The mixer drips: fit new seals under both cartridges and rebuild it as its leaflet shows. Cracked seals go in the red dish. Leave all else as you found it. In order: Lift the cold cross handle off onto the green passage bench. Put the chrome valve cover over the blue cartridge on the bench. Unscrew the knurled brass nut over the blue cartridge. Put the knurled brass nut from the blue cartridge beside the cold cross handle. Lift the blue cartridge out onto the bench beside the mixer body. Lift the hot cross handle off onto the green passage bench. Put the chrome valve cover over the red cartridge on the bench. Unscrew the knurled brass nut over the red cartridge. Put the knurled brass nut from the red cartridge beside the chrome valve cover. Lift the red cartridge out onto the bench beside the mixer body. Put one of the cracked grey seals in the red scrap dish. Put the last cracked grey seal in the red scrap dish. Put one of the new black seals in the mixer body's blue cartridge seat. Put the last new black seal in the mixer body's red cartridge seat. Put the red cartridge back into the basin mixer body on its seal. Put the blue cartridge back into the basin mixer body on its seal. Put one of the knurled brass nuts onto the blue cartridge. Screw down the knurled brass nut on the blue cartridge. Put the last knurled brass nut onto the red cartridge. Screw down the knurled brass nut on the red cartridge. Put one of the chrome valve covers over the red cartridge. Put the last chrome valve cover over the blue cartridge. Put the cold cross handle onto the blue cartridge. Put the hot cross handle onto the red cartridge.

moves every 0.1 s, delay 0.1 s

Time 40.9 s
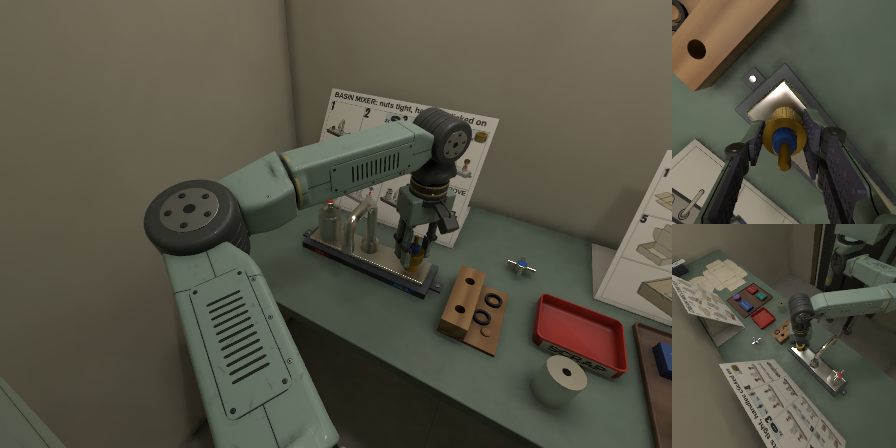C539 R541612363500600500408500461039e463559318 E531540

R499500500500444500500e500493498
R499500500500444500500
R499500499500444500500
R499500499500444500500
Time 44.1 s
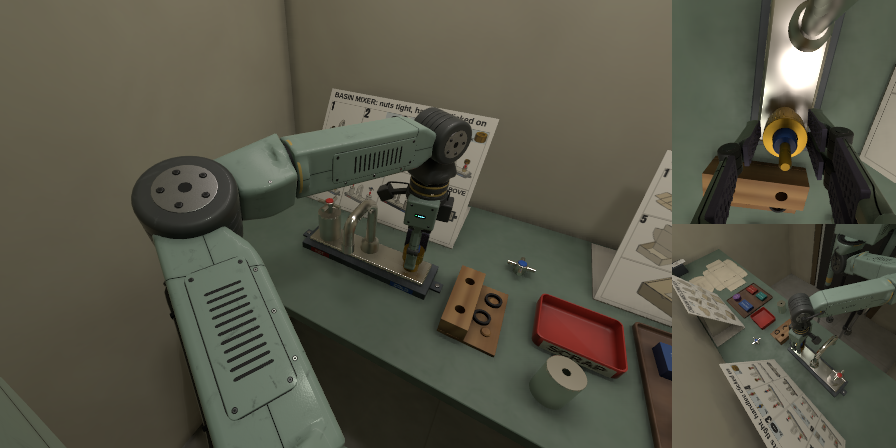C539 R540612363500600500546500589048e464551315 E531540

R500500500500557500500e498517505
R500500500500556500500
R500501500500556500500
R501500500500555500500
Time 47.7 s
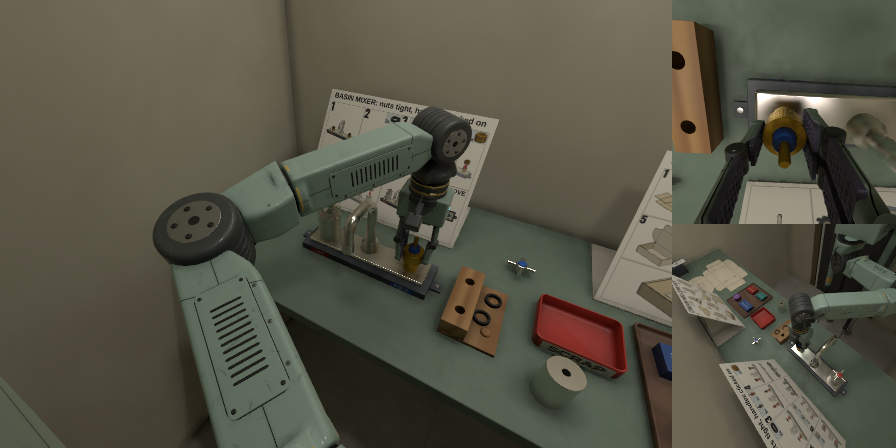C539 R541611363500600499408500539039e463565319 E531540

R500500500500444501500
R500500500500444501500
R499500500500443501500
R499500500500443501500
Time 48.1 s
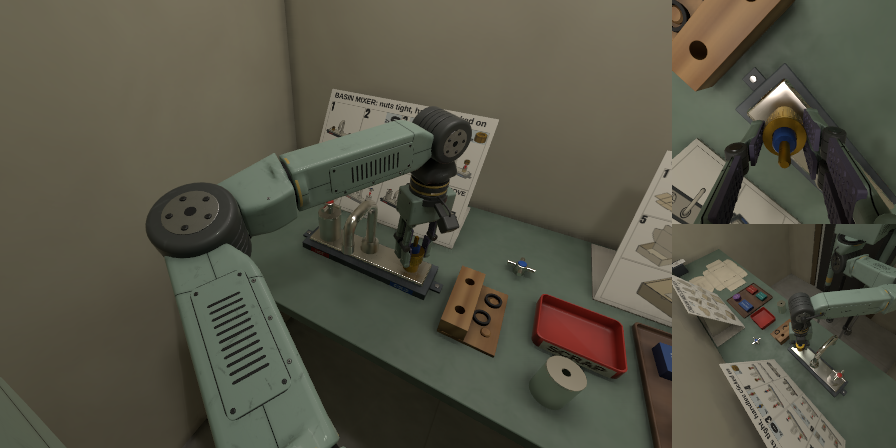C539 R541611363500600500408500461039e463560318 E531540

R499500500500444501500
R499500500500445501500e502483495
R499500500500443501500
R499500499500443501500
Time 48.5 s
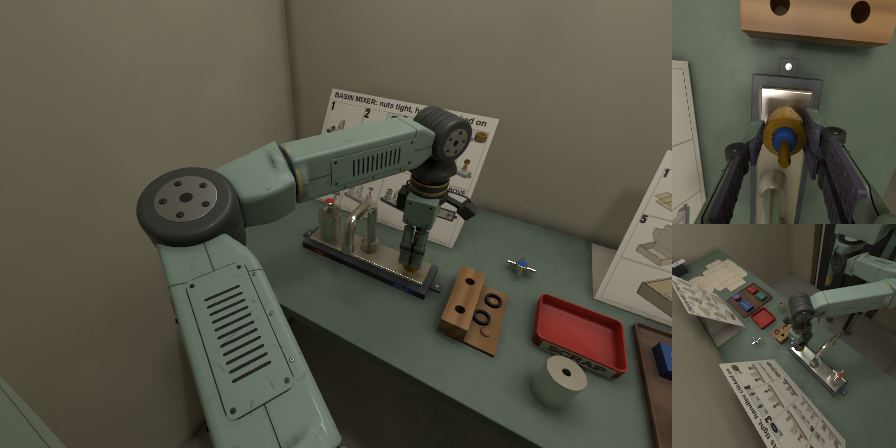C539 R541611364500600500465500406039e463555316 E531540

R499500499500444500500e502489497
R499500499500445500500e500500500
R499500499499445500500
R500500499499443500500e500497499
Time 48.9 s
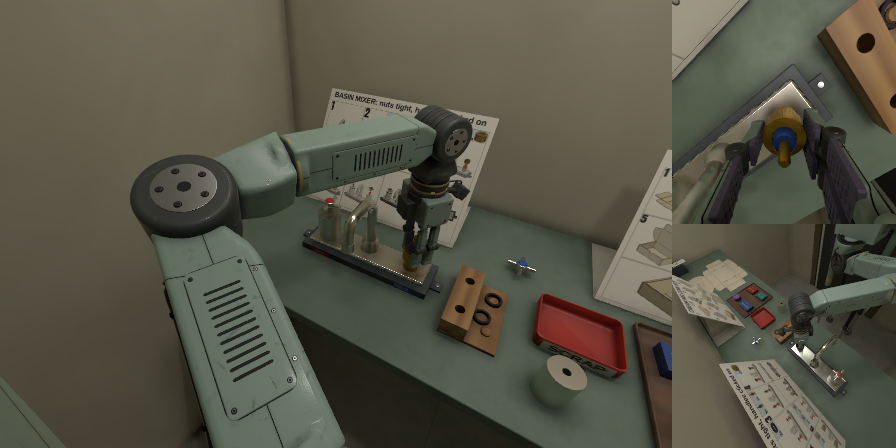C539 R540611364500600500543500410039e464550315 E531540

R500500499500444500500e500502501
R500500499500444500500
R500500499500443500500e500502501
R500500499500445500500e499504501
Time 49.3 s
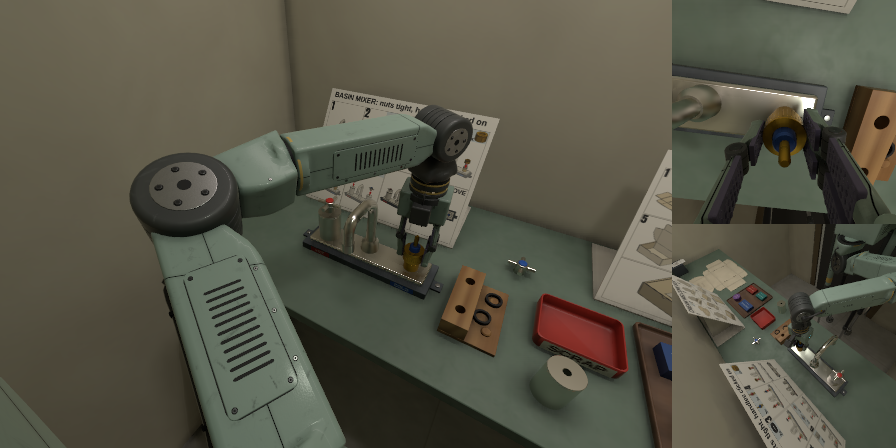C539 R540611364500600500595500470039e464550315 E531540

R500500499500445500500
R500500499500444500500e500502501
R500500499500443500500e499503501
R500500499500444499500
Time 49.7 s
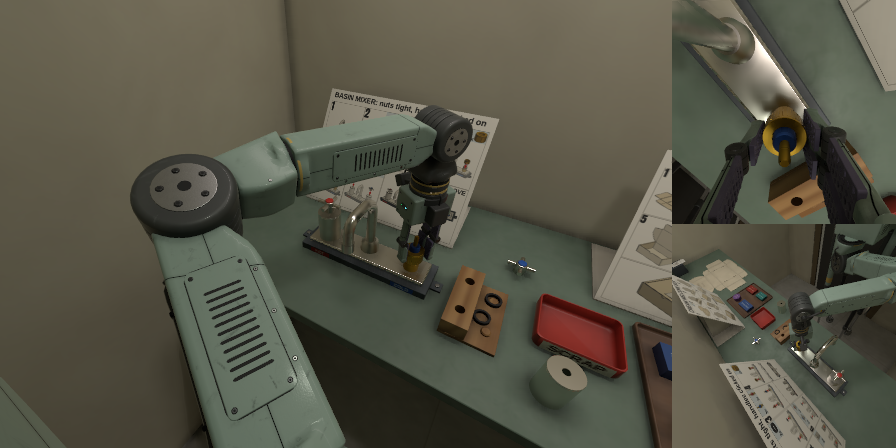C539 R540611364500600500588500547039e464550315 E531540

R501499499500445499500e500500500
R501499500500444500500e500502501
R501499500500447500500
R500499500500465500500
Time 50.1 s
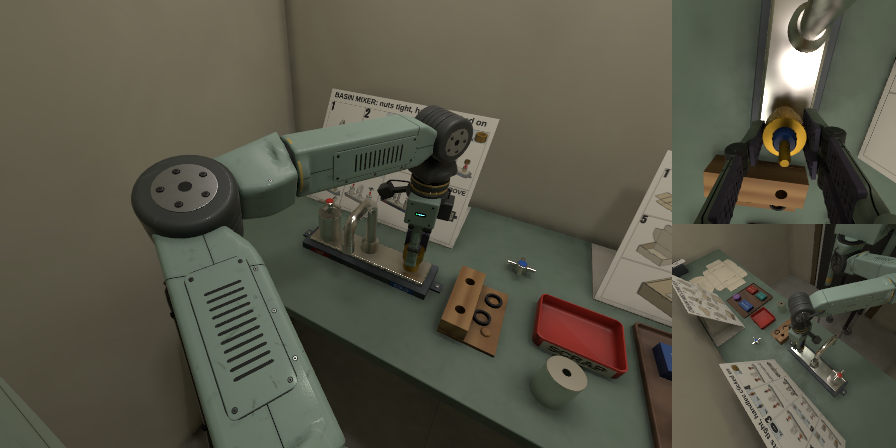C539 R540611363500600500528500596039e464551315 E531540

hold
R500500500500498500500
hold
hold
R500500500500500500514
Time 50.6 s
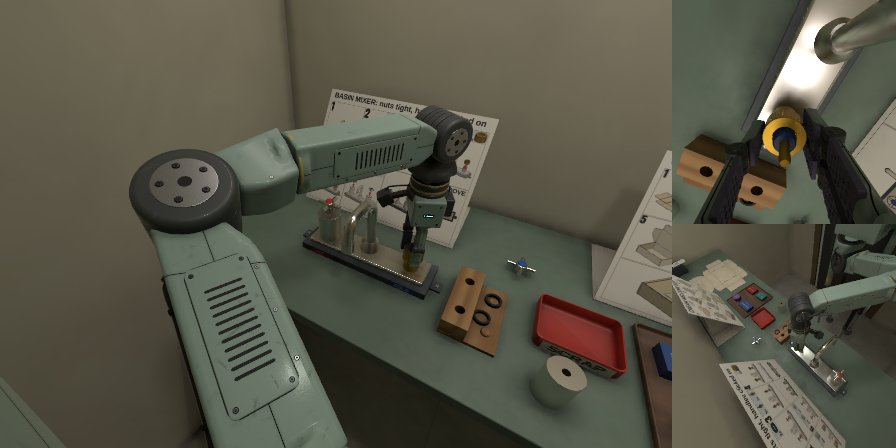C539 R540611363500600500508500600039e464549315 E531540

R500500500500500500509
hold
hold
R500500500500504500500
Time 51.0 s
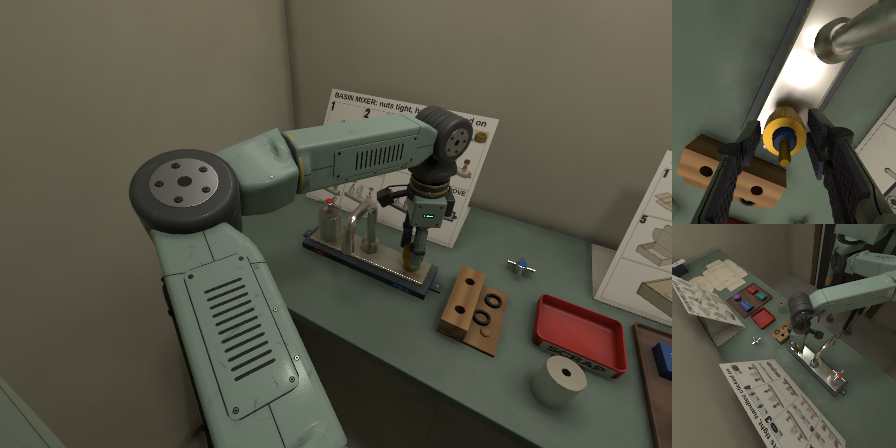C539 R540611363500600500508500600048e464549315 E531540

R500500500500522500500
R500500500500543500500
R500500500500553500500
R501500500500557500500
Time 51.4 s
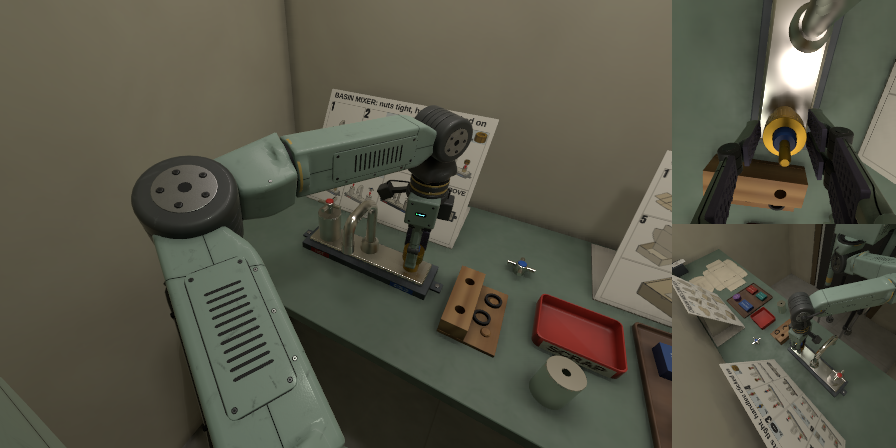C539 R540611363500600500547500588048e464551315 E531540

R501500500500556500500
R500500500500555500500e498516504
R499500500500555500500
R500500500500555500500
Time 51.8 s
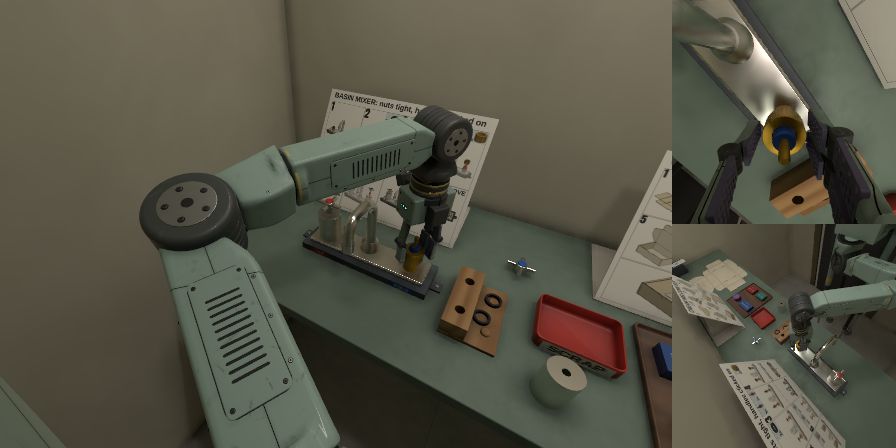C539 R540611363500600500596500528048e463557317 E531540

R501500500500557500500
R500500500500556500500
R500500500500556500500
R500500500500556500500
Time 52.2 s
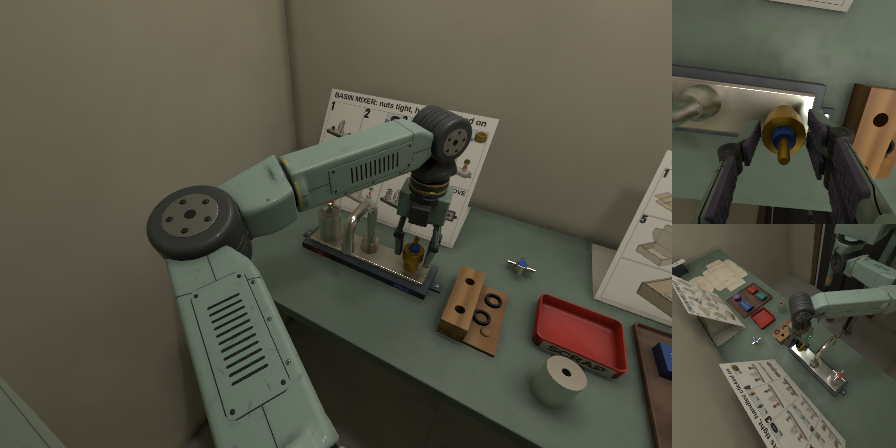C539 R540611363500600500587500450048e463562318 E531540

R500500500500556500500
R500500500500556500500
R500500500500556500500e500496499
R500500500500556500500
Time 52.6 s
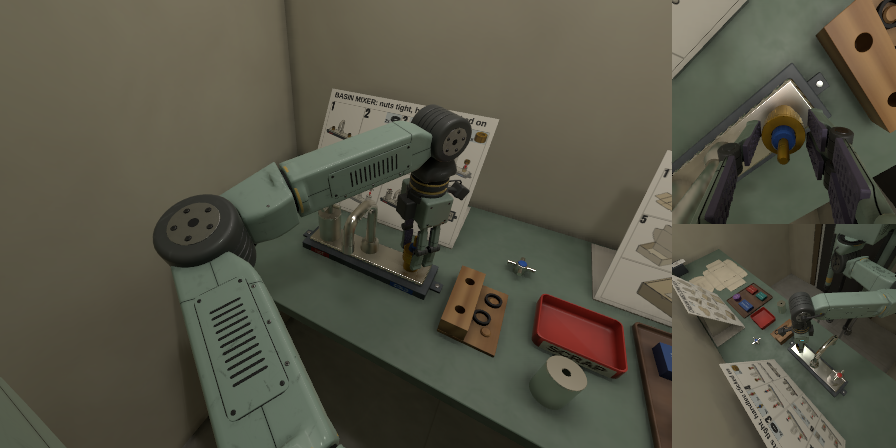C539 R540611363501600500523500403048e463565319 E531540

R500500500500555500500
R501501500500555500500
R500500500500556500500e500495499
R500500500500555500500e500490498
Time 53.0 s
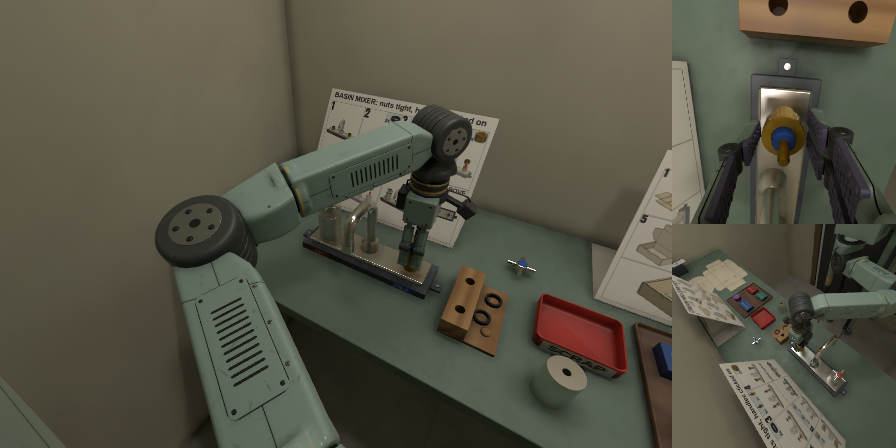C539 R541611363500600500446500416048e463566319 E531540

R499499500500555500500
R500501500500557500500
R500500500500556500500
R500500500500556500500e499494498
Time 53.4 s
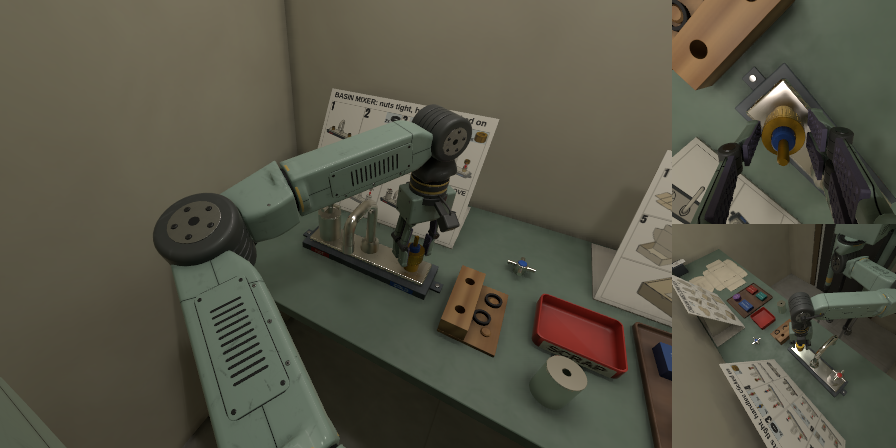C539 R540611363500600500402500480048e463565319 E531540

R500500500500555500500
R500500500500553500500
R501500500500535500500
hold
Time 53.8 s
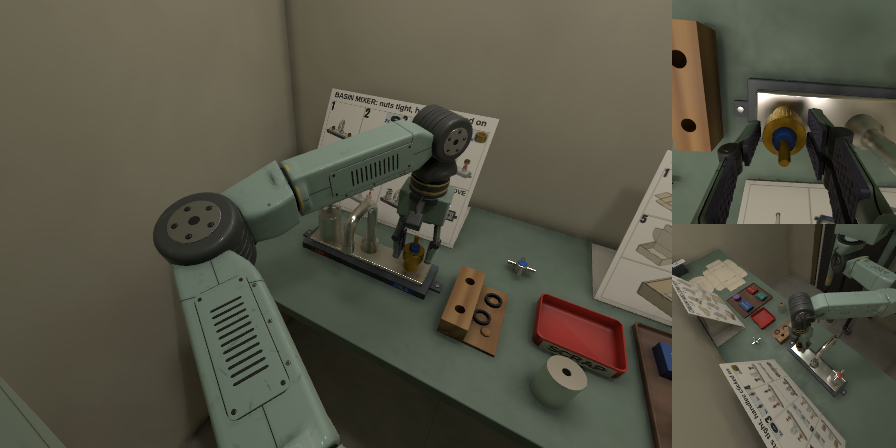C539 R540611363500600500415500553048e463565319 E531540

hold
R500500500500500500477
hold
hold
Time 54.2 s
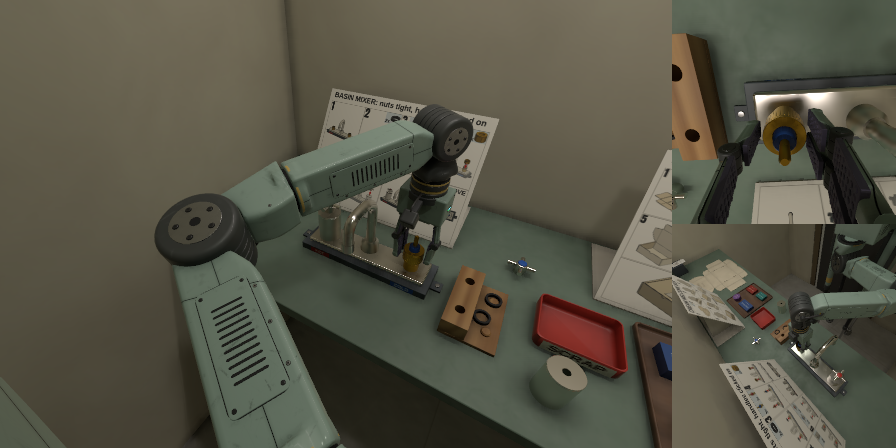C539 R541610363500600500418500557047e463565319 E531540

hold
hold
hold
hold
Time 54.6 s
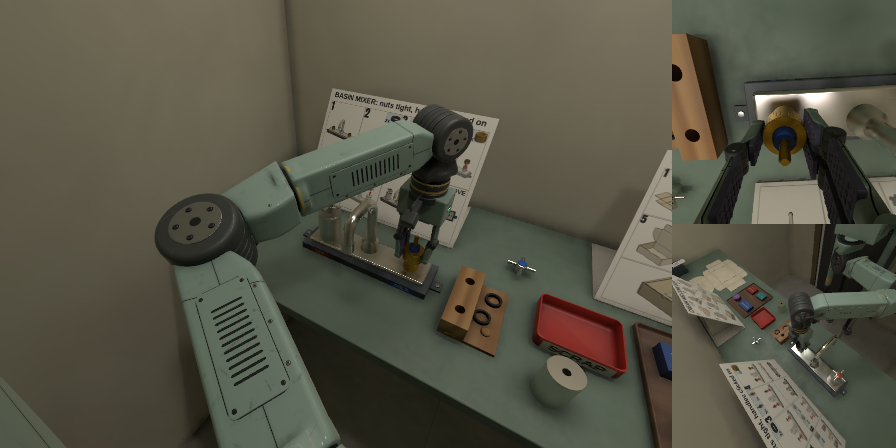C539 R541610363500600500418500557039e463565319 E531540

hold
R500500500500477500500
R500500500500455500500
R500500500500445500500
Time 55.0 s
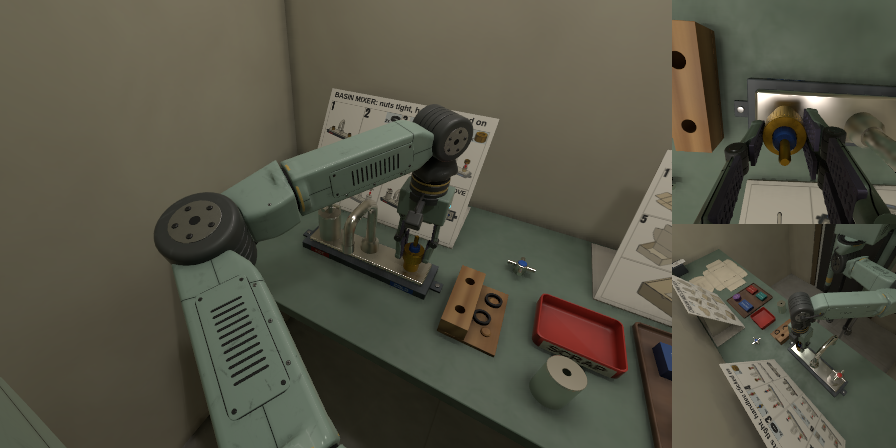C539 R541610363500600500408500539039e463565319 E531540

R499500500500444500500
R499500500500444500500
R499499500500443500500
R500499500500444500500
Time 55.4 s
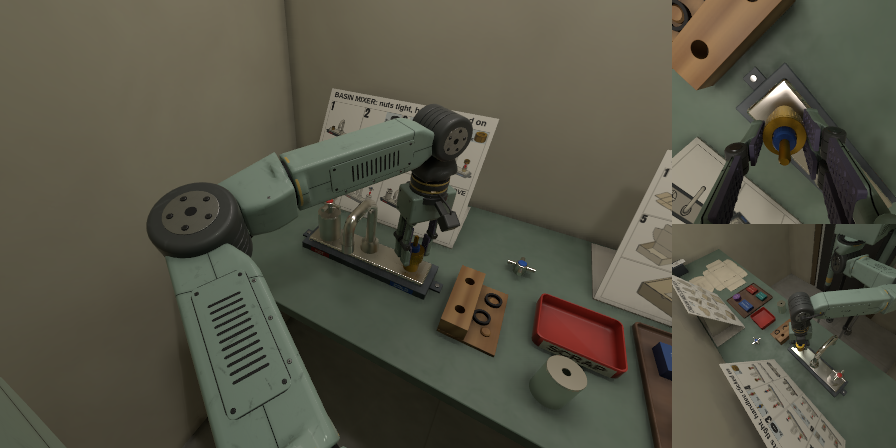C539 R540610363500600500408500461039e463561318 E531540

R500499500500444500500
R499499499500443500500
R499499499500444500500
R499499499500444500500
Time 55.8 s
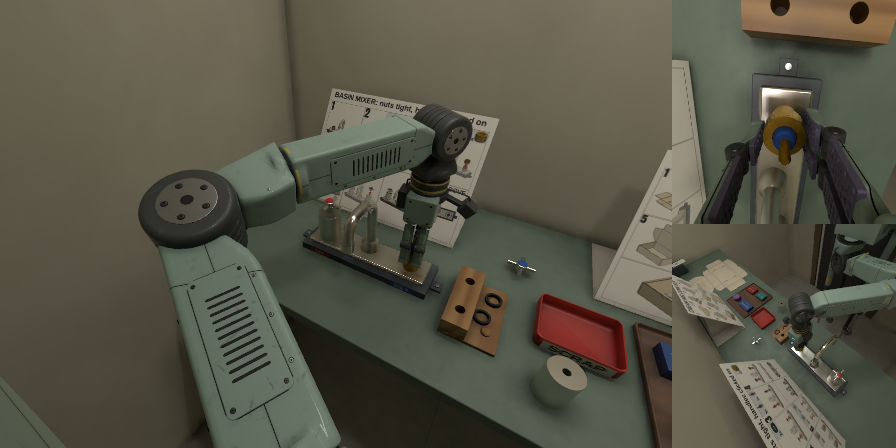C539 R540610363500600500465500406039e463556317 E531540

R500499499500444500500e503482495
R500499499500443500500e502489497
R500499499500444500500e500499500
R500499499500443500500
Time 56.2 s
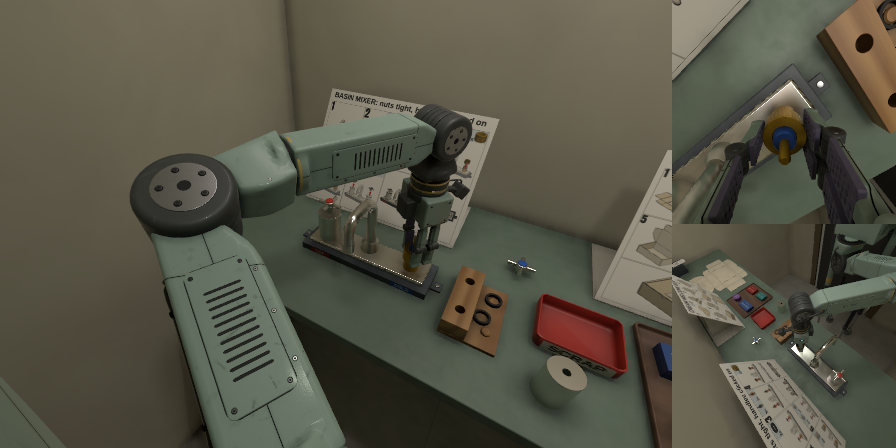C539 R540610364500600500544500410039e464550315 E531540

R500499499500445500500e500502501
R500499499500444500500
R500499499500444500500e501499500
R500498499500444500500e500504501
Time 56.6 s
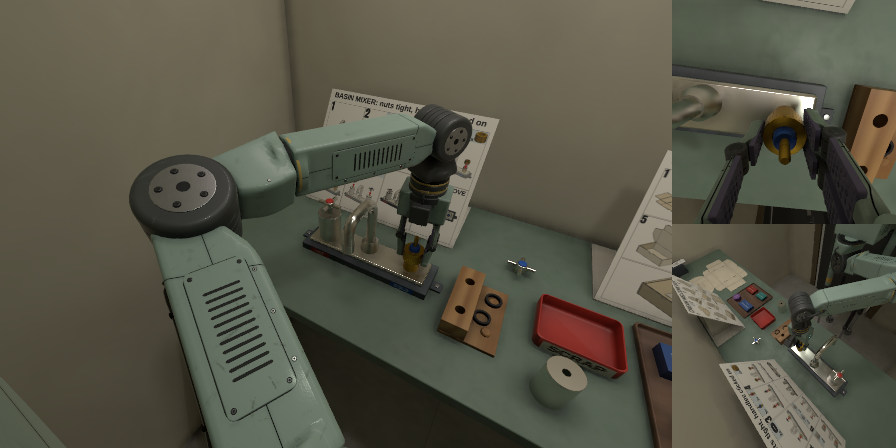C539 R540610363500600500595500468039e464550315 E531540

R500498499500444500500
R500498499500444500500e501496499
R500498500500443500500e500501501
R500498500500443500500
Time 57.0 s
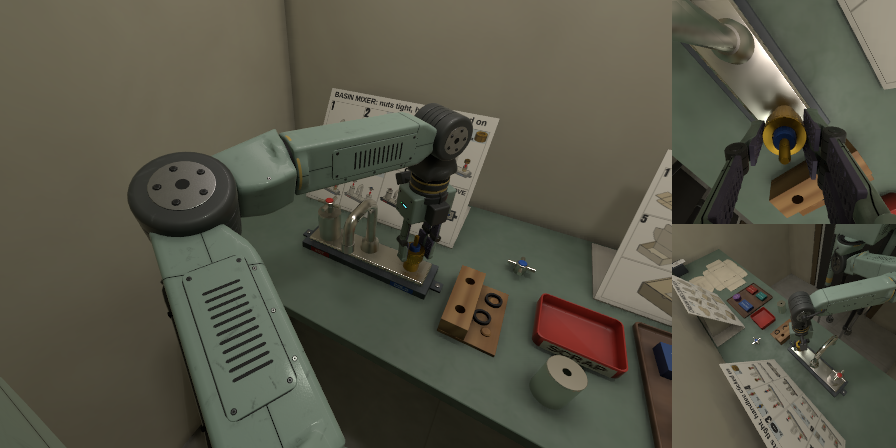C539 R540610363500600500588500547039e464550315 E531540

R500498500500444500500e501501501
R500499500500444500500e500503501
R501500500500448500500
R500497500500466500500
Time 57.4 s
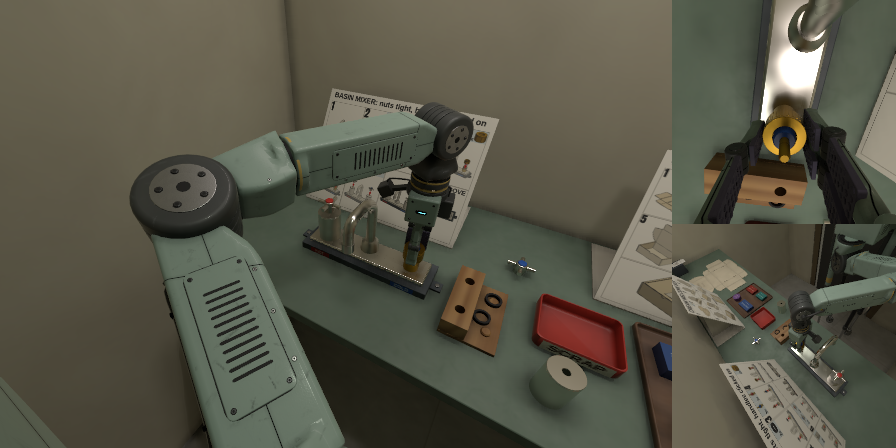C539 R540610363500600500528500596039e464550315 E531540

R500495500500487500500
hold
hold
hold
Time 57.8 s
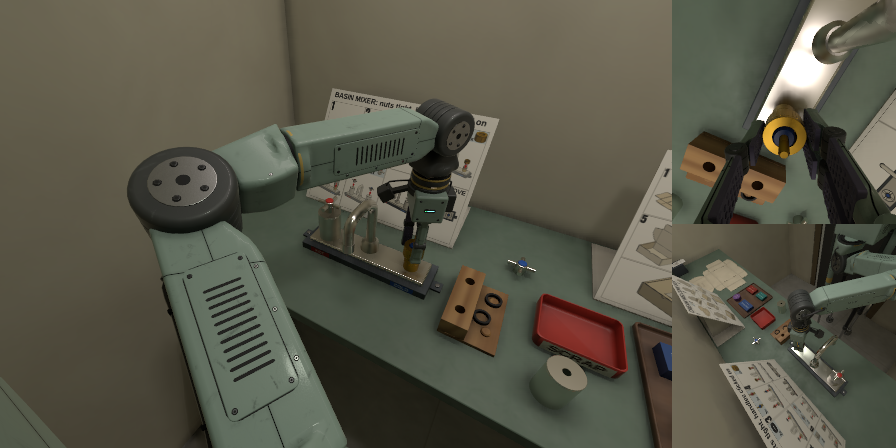C539 R540608363500600500508500600039e464548314 E531540

R500494499
R500487500
R500477500
R500471500
R500468500500502500500
